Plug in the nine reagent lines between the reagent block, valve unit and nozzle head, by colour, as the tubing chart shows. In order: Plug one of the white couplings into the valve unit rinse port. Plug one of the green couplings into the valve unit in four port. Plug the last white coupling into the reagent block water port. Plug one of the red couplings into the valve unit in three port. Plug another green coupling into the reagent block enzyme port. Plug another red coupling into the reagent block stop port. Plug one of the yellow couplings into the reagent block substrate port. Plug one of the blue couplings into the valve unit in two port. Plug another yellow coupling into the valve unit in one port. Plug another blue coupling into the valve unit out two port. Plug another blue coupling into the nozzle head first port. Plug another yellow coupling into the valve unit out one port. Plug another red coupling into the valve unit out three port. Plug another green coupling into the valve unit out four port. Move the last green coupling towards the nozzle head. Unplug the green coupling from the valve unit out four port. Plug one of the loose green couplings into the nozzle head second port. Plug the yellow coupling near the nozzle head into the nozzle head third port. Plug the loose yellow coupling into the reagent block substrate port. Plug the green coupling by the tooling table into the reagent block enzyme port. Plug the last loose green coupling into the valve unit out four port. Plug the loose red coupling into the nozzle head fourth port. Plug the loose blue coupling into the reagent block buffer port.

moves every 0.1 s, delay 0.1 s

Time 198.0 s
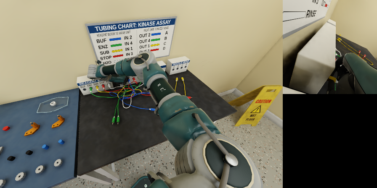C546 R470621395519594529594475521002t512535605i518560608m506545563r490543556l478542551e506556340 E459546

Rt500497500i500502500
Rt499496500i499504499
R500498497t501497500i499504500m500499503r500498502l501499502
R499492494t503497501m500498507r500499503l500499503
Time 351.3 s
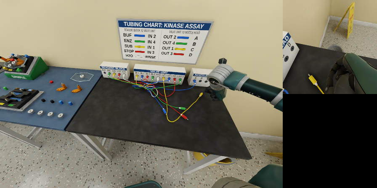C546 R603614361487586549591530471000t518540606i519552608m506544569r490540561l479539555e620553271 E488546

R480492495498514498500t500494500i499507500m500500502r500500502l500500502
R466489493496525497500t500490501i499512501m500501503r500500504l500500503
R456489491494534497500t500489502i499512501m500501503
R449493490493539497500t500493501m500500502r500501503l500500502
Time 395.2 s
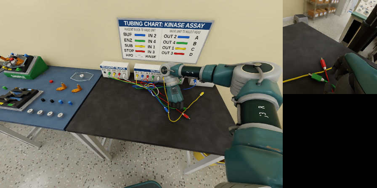C546 R560624345531595495504494400010t517529606i517565608m506544574r490540566l478539559e585551314 E488546

R512517498494497499500
R504514499
R499508502
R498502505
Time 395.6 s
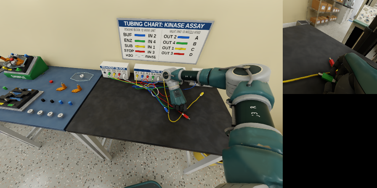C546 R563630345532594491507488401010t517529606i517565608m506544574r490540566l478539559e583554315 E488546

R498499507
R499499507
R499501503505500500500
R499503499510500501500
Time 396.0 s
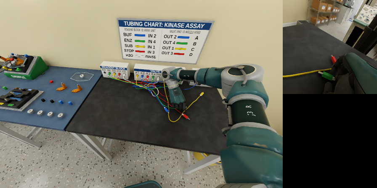C546 R563631348532595493507490401010t517529606i517565608m506544574r490540566l478539559e582554316 E488546

R500504497513500501500
R500504497512500501500
R499503498508500501500
hold
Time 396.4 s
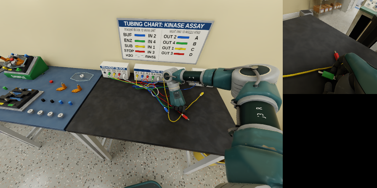C546 R563632349530595508507506400010t517529606i518565607m506544574r490540566l478539559e587553313 E488546

hold
hold
hold
hold
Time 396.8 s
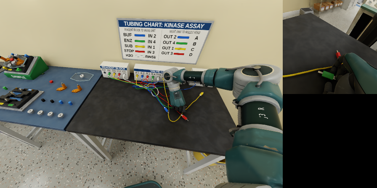C546 R563632349530595508507506400010t517529606i518565607m506544574r490540566l478539559e588553312 E488546

hold
hold
Rt500505500i500496501
hold
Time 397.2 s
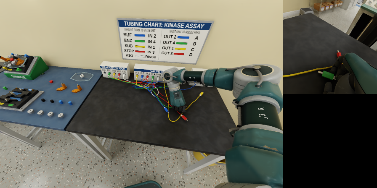C546 R563632349530595508507506400009t517530606i518565607m506544574r490540566l478539559e588553312 E488546

Ri500495500
Rt500502500i500495500
Ri501495500
Ri500500501
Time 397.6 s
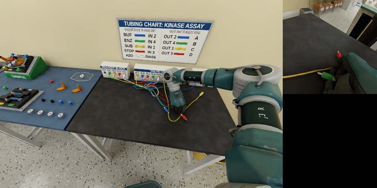C546 R563632349530595508507506400003t517534607i518561608m506544574r490540566l478539559e588553313 E488546

R500503500t501506496i502492496m500500498r500501499l501501499
Rt502515491i503485491m500500497r500500497l501501498
Rt503519488i504480487m500500497r500500497l501500497
Rm500500497r500500497l501500497
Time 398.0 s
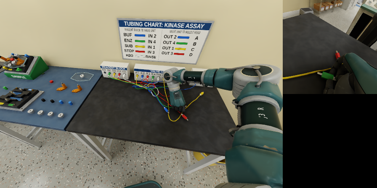C546 R563632349530595508507506400000t518536605i518559607m507544572r490540563l479539557e588553313 E488546

Ri504482489m500500497r500500497
Rm500500497r500500497l500500498
Ri504481489m500500497r500500497l500500498
Rt502518490m500500497l500500498
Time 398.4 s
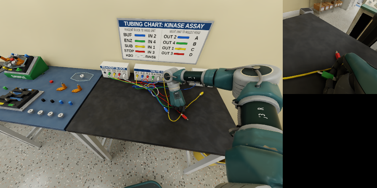C546 R563632349530595508507506400000t519537605i518559607m507544568r490540560l479539554e588553313 E488546

Rt502518489m500500497r500501497l500501498
hold
Ri504480488m500500497l500501499
hold
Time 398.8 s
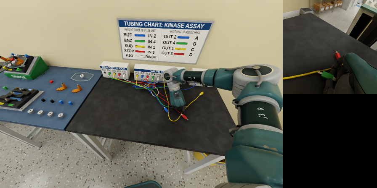C546 R563632349530595508507506400000t519537605i518559607m507544565r490541557l478540552e588553313 E488546

Rm500501498r500501499l500501499
hold
hold
Rr499502499
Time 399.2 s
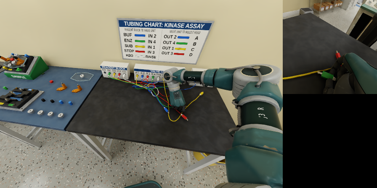C546 R563632349530595508507506400000t519537605i519559607m507545563r490541557l478541551e588553313 E488546

hold
hold
hold
hold
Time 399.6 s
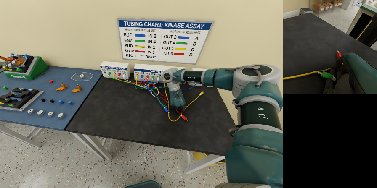C546 R563632349530595508507506400000t519537605i519559607m507545563r490543556l478541551e588553313 E488546

hold
hold
hold
hold
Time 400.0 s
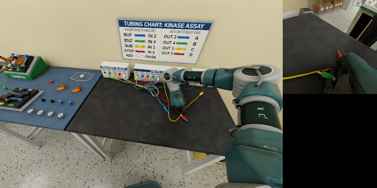C546 R563632349530595508507506400000t519537605i519559607m507545563r490543556l478541551e588553313 E488546

hold
hold
hold
hold
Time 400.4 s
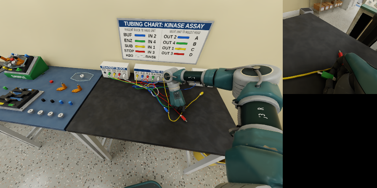C546 R563632349530595508507506400000t519537605i519559607m507545563r490543556l478541551e588553313 E488546

R495500499
R490498499
R483498498
R480496497t502517489i504481488
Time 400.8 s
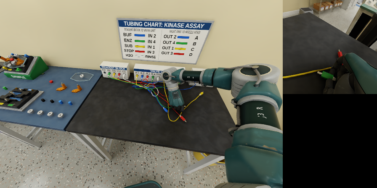C546 R559632348530595508507507400000t519537605i519558608m507545563r490543556l478541551e586553313 E488546

R482487497t501513493i503485492m500501499r500501499l500501499
R490476497502498500500t500509496i502489495
R507466495510490500500t500508496i502490495e520478485
R525459493517481501500e540474468
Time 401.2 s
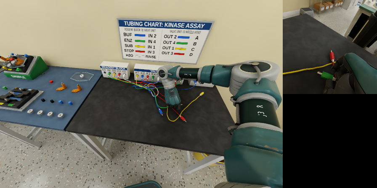C546 R556623347530594516513513402001t518536606i518559608m507546562r490544555l478542550e588547311 E488546

R539458491521472503500t501511494i503487492m500500501e554480451
R546463490520467504500t501509496i502489494
R549471489516464503500t501511495i502487493
R552480489512462502500t501510494i501488493
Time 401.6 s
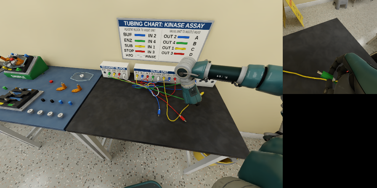C546 R574607346508586551552540425002t519535607i521557608m507546563r490544555l478542550e612544286 E488546

R555491489507461498500t501513493
R558500488502462494500t501519488i496490493
R553510492500465490500t500517490i498490494r500500501l501499501
R541518504499471488500t501514492i499490494
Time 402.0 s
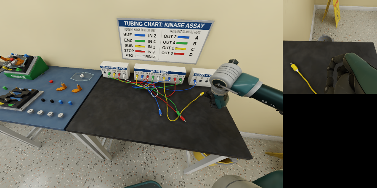C546 R595607343482583553585540466000t518541604i523550605m507546563r490544555l478542550e624560257 E488546

R525519523499482490500t499497503i496502504m500498512r500497511l501497509
R510512523t500501502i498500502
Rt501504499i500496499m500499508r500498507
Rt503514491i503488492m500500499r500500499l500500499
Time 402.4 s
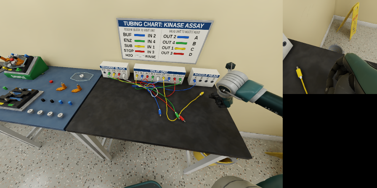C546 R602612349481585549593532481000t517540606i519552608m507543574r490540566l479539559e624559257 E488546

R500499498500500500500t504520486i504482487m500500497r500500497l501500497
Rt503515490i503487491m500500497r500500497l501501497
Rt502510493i502491494m500500497r500500497l501501498
R499499499t501505496i501496497m500500497r500500497l500501498
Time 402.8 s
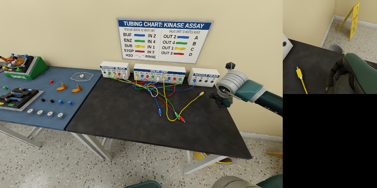C546 R602612349481585549593532481000t517541606i519551607m507543570r490540562l479540556e624559257 E488546

Rt501501499i501500500
R495498498500506499500t500499499i500502500r500500499
R489496499499515499500t500493500i499508501m500500503r500500502l500500502
R480494499498525499500t500489501i499513501m499500506
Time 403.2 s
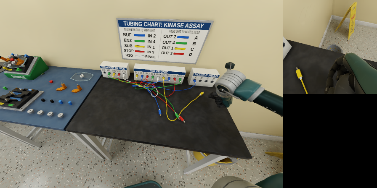C546 R601611349487585550591531471000t517539605i519554607m507543568r490540561l479540555e623557261 E488546

R474493499497534498500t500489502i498512500
R471493499496539498500t500493500i499507500r500500502l500500502
R470495499495542498500t500498500m500500501r500500502e471478557
R469496499495543499500r500500502l500500502e468482552
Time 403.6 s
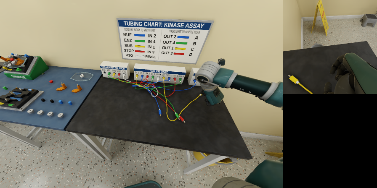C546 R591609348516588545563526427011t517528606i518566608m506543574r490540563l478540557e614548283 E488546

R469498499495543500500r500500502e468489545
R470500499495543501500i499499500r500500502e471495536
R470502499495542502500t500501500l500499501e474500530
R470504499496542503500i500499500e478504524
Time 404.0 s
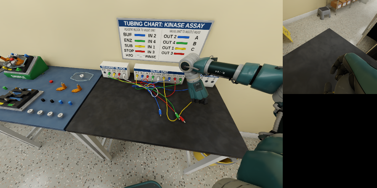C546 R579609347537590521508520402010t517529607i517565608m506543574r490540566l478540559e602545299 E488546

R470505499497543503500e482505519
R471507499497543504500l501500500e489507511
R471509499498543505500e494509507
R472512499499542505500
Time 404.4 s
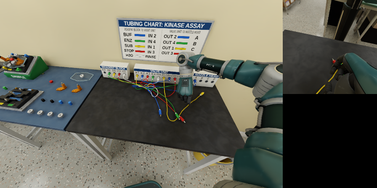C546 R566612346537593492448514416009t517530607i518565608m506543574r490540566l479540559e597547305 E488546

R472513499499542505500
R474514499500540505500
R476514499501537505500
R480512499501531504500
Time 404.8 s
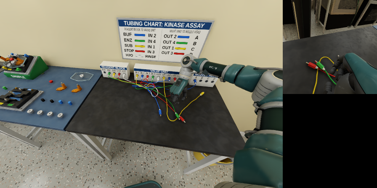C546 R555618346522594474410509458009t517530607i518565608m506543574r490540566l479540559e600552302 E488546

R485509499501523503500
R491505499501513502500
R497502499501505501500
hold
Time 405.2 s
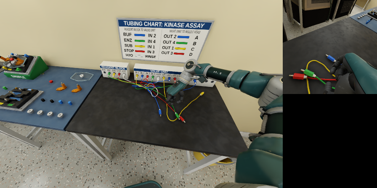C546 R550621346513595470402507479009t517530607i518565608m506543574r490540566l479540559e603553299 E488546

hold
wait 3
R500499498
hold
hold
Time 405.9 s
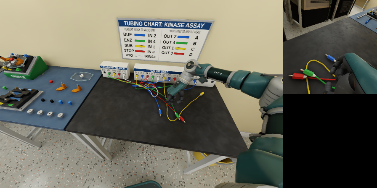C546 R551621346513595471402507479009t517530607i518565608m506543574r490540566l479540559e603553299 E488546

hold
R500503484501500498500
R501507470502500496500
R502512465502499496500
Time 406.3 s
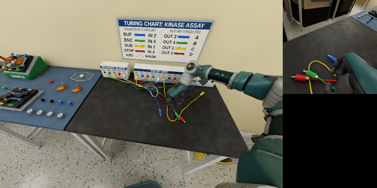C546 R551622340516595472403510480009t517530607i518565608m506543574r490540566l479540559e607553295 E488546

R501516472501499496500e509500488
R500517484
R499514494
R497509498
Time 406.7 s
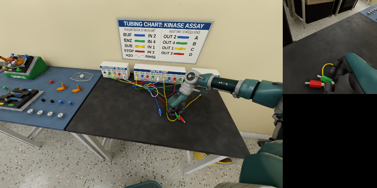C546 R552629333519594472403514479009t517530607i518565608m506543574r490540566l479540559e609554292 E488546

R494503498
R492499497
R493499497
R496501498500500502500
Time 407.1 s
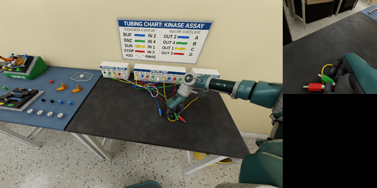C546 R549630332519594472403514479010t517529607i518565608m506543574r490540566l479540559e608554293 E488546

R499504499499500504500
R501505500499500505500
R501505499499500505500
R500504499
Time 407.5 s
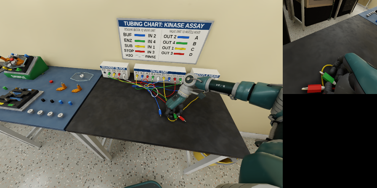C546 R549632332513595471403507478009t518530606i518565608m506543574r490540566l479540559e609556293 E488546

hold
hold
hold
hold
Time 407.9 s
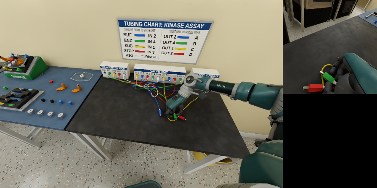C546 R549632332512595471403506479009t518530606i518565608m506543574r490540566l479540559e609556293 E488546

Rt499499501i499499500
hold
Rt499504501i500495500
R500503498
